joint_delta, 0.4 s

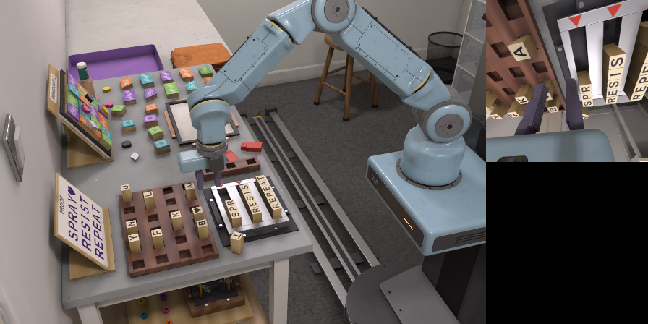R joints 14 43 24 88 -37 63 -93, 632 9 70, 0 0 -100, -100 -3 0, 28. Torso joints 504. Base. Camera 779 939 794, -18 -79 -58, -97 25 -3

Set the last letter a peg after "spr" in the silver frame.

R518557489397483551429500 B500500500
